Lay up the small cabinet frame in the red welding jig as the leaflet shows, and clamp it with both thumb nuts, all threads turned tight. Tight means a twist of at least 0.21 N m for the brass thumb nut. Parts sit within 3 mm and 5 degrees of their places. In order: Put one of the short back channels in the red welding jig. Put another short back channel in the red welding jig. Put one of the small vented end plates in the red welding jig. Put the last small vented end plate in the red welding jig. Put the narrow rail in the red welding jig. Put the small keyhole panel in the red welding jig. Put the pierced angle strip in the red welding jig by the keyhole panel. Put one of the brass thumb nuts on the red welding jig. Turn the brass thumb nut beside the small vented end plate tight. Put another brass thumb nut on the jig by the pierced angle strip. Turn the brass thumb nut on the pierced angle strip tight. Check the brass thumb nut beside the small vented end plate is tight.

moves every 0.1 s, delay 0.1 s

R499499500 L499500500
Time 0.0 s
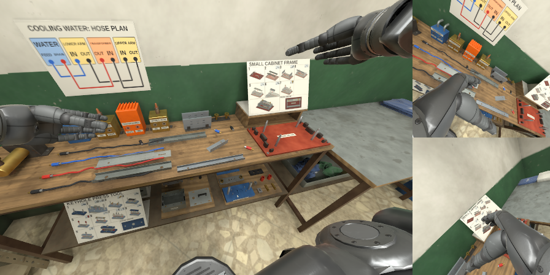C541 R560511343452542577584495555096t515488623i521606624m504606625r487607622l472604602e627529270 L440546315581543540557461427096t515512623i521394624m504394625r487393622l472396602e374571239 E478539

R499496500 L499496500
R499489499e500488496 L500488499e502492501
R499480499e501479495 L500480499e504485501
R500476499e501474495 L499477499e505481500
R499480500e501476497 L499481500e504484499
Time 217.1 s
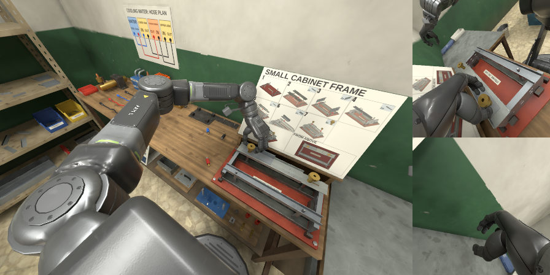C546 R657583274553584504577449539033t515523624i524570625m507571625r490540566l478539560e629556184 L548611343500600500438500578044t519482624i524424625m505423625r490459560l478460555e462552344 E534546

Ll501501503
L499496500r500500502
L499489500r500500502e501491500
L500479498500498500500r500499502l500500501
L504469496500495500500
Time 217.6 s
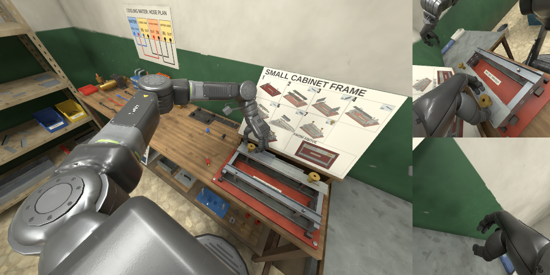C546 R657583274553584504577449539033t515523624i524570625m507571625r490540566l478539560e629556184 L548610343500600500438500578045t515483624i524423625m506424625r490461565l479461558e462551345 E534546

L512466490500490500500
L525468481500485500500
L535475473500482500500e517478496
L541482469500481500500m501500500e523476494
L544488468500481499500
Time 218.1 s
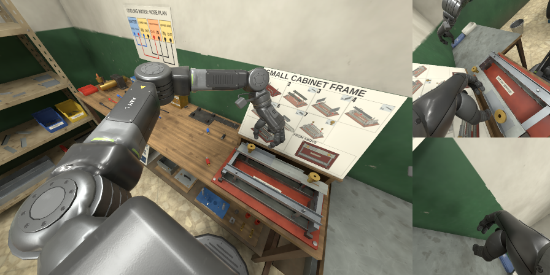C546 R657583274554584504577449539033t515523624i524570625m507571625r490540566l478539560e630556184 L558595336499600500424499565045t515483624i524423625m506424625r490460566l479461559e466542344 E534546

L545494467500481499500
L544498467501481499500
L544504467501480500500e541477482
L543509468500480499500e543477478
L541515470500481499500e546481474
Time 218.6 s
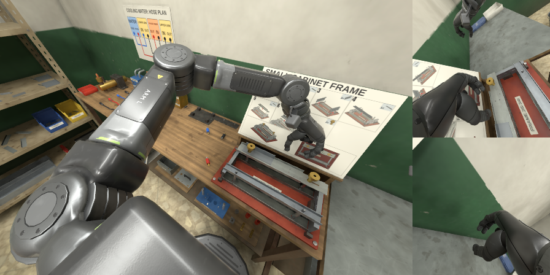C546 R657583274553584504577449538033t515523624i524570625m507571625r490540566l478539560e629556185 L581593319499600501407499536045t515483624i524423625m507424625r490460566l479461559e483531338 E534546

L535522474500482499500
L525528482501484499500e535496478
L514528490501488499500e523507488
L505525496500494499500e511518499
L500519500e505519503
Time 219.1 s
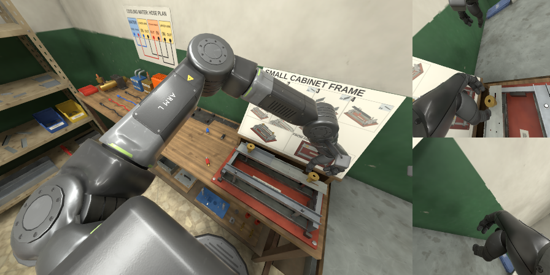C546 R656583274553584504577449538033t515523624i524570625m507571625r490540566l478539560e629557185 L596605308499600501400499508045t515483624i524423625m507424625r490460566l479461559e501527328 E534546

L498516500500499500500e503514502
L499511500
hold
hold
hold
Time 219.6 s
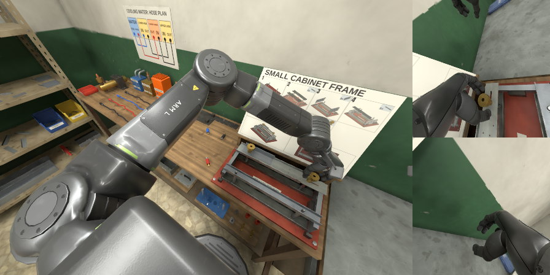C546 R656583274553584504577449539033t515523624i524570625m507571625r490540566l478539560e629556185 L597612308499600500400499506045t515483624i524423625m507424625r490460566l479461559e503533328 E534546

L498499500
hold
hold
Lt500498500i500502500m500502500
L498498499t500492500i500508500m500507500
Lt500488500i500512500m500511500
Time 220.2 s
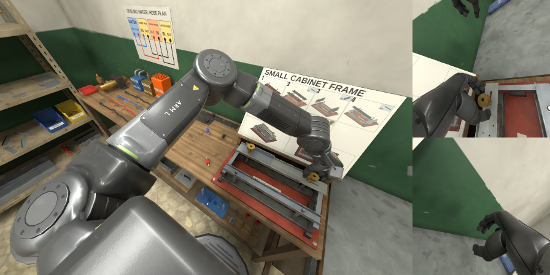C546 R656583274553584504577449539033t515523624i524570625m507571625r490540566l478539560e629557185 L597612308499600500400499506042t515482625i524425625m507425625r490460566l479461559e503533328 E534546

Lt500488500i500512500m500511500
Lt500497499i499502500m500501500
Lt501482494i498506497m499506496r500500498l500499499
Lt503467486i498514494m499514493r500500497l501500497
L499498500500501499500t504461482i498519493m499518492r500500497l501499497
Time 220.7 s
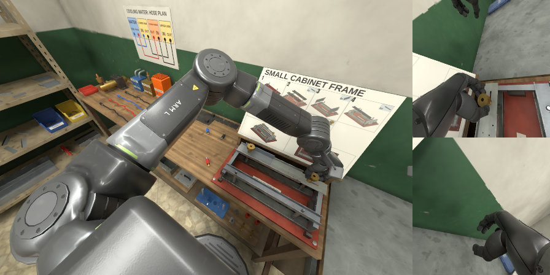C546 R656583274553584504577449539033t515523624i524570625m507571625r490540566l478539560e629556185 L597612308499600500400499506025t516473624i523433625m506433624r490460565l478461558e503533328 E534546

L499498500500508499500r500500497
L500498500500516500500t504462482i497520493m499519492r500500497l501499498
L500498499500525500500t503462482r500500497l500500498e496540510
L499498499500533500500t501462482r500500497l500500498
L499498499500538500500
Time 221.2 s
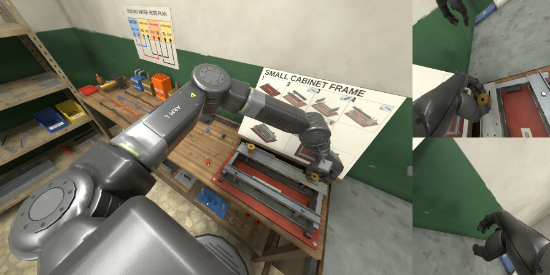C546 R656584274553584504577449539033t515523624i524570625m507571625r490540566l478539560e629557185 L597612308499600501405499530022t521472624i525435625m505435624r490460560l479460554e501541331 E534546

L499498499500539500500t496462482r500499497l500499498
L498498498499534500500
L497498497499528500500t489463482i496521492m501514493l500499498
L497498496499517500500i496523492r500499499
Lt488464482m502513494l500499499
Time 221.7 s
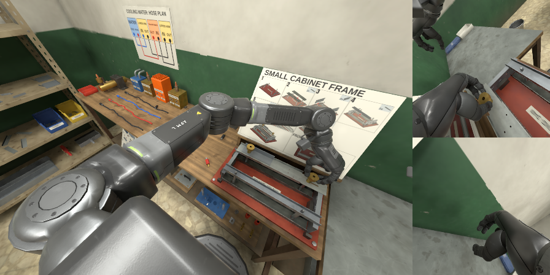C546 R656584274553584504577449539033t515523624i524570625m507571625r490540566l478539560e629557184 L597613309500600501434500576019t526470623i523432625m503438623r490459557l478459552e505557328 E534546

L497498496500503500500t487464482r500499499
hold
Lt485464482i498525491r499499499
Lt492476491i499515496m501508496r500499500
Lt498496499i499503499m500501499r500500501
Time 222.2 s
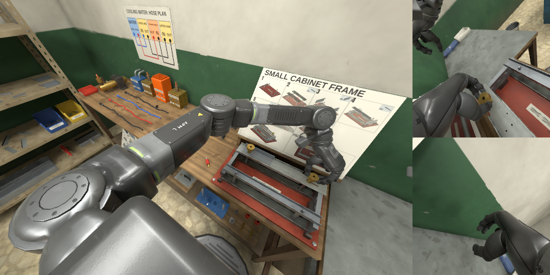C546 R656584274553584504577449539033t515523624i524570625m507571625r490540566l478539560e629557184 L597612309501600500436500577020t525470623i524432625m504438624r490458556l478458551e507558327 E534546

Lt501500500i499499500m500499500r500501500
L497498496t500501500i500498500m500498500
Lt500501499i500497500m500498500
Lt500501499i500497500m500498500
Lt497507500i500493500m501492500r500500502l500501502
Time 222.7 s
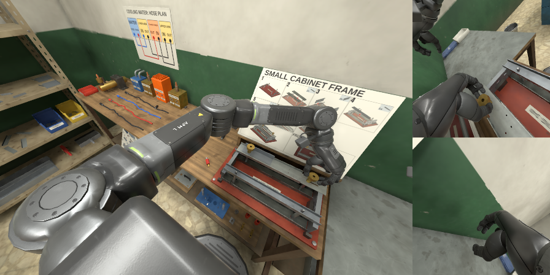C546 R656584274553584504577449538033t515523624i524570625m507571625r490540566l478539560e629557185 L597612308500600500438500578027t526473623i523429625m503435624r490458556l478458551e507558327 E534546

Lt492511501i500493500m502489501r500501506l500501503
Lt492508501i501496500m502492501l501502506
Lt494503501i501500500l500501504
L498496500t497500500m501499500r500500502l500500503
L498488500t498500500r500500502l500500502
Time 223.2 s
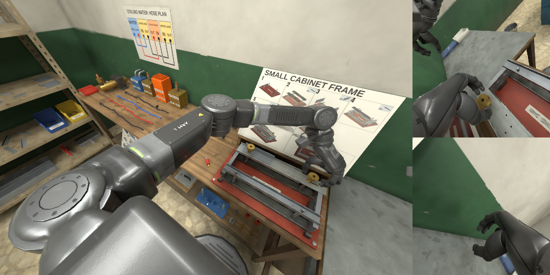C546 R656584274553584504577449539033t515523624i524570625m507571625r490540566l478539560e629557185 L597612308500600500438500578044t517483625i524423625m505424625r490459562l478460557e507558327 E534546

L496481497501498499500r500500502
L489478489502494497500r500500502e482481514
L480480480503489494500r500500502l501500501e468475522
L471481473504485492500e462467523
L466482469505484491500
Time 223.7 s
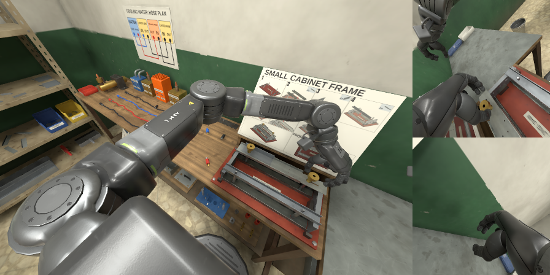C546 R656583274553584504577449539033t515523624i524570625m507571625r490540566l478539560e629556185 L592603303505600504430501571044t516483624i524423625m506424625r490459565l479460559e500550332 E534546

L465483469506484491500l500501501
L464485470506484491500e477453501
L462486473505484492500e478471502
L462485478505484493500e481489504
L468482493506484493500e483495504
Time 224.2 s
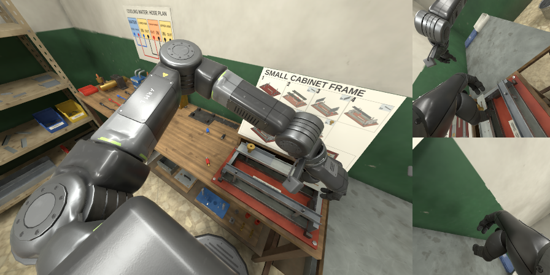C546 R657583274553584504577449538033t515523624i524570625m507571625r490540566l478539560e629556185 L575596290517597518413506549044t516483624i524423625m506424625r490459566l479461560e485530337 E534546

L477481507507484493500e485493503
L490487514506488495500e492495501
L499494513504492497500e499497499
L503498508502496499500e502499499
L501499503
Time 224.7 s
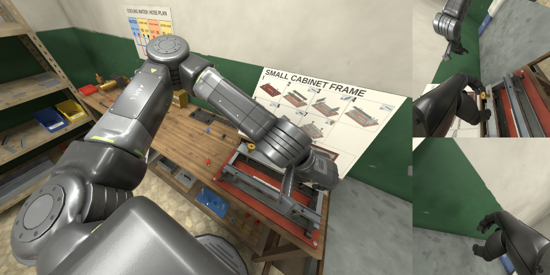C546 R657583274553584504577449539033t515523624i524570625m507571625r490540566l478539560e630556185 L569589293521593531406511531044t516483624i524423625m506424625r490459566l479461560e479528338 E534546

hold
hold
hold
hold
hold
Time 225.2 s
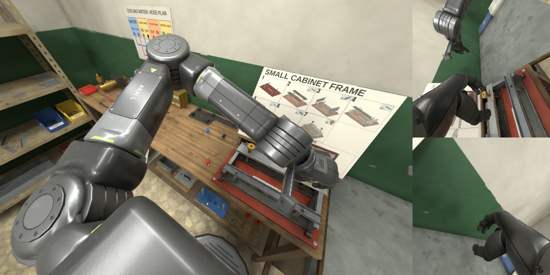C546 R657583274553584504577449539033t515523624i524570625m507571625r490540566l478539560e629556185 L569589294521593531405511531044t516483624i524423625m506424625r490459566l479461560e479528338 E534546

hold
hold
hold
hold
hold
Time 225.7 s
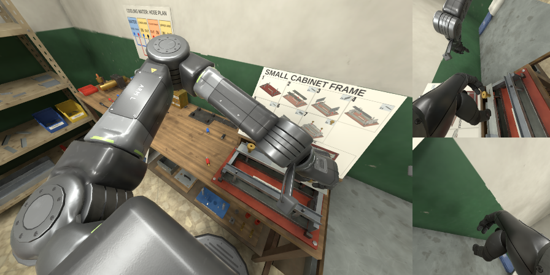C546 R656583274553584504577449539033t515523624i524570625m507571625r490540566l478539560e629556185 L569589294521593531405511531044t516483624i524423625m506424625r490459566l479461560e479528338 E534546

done
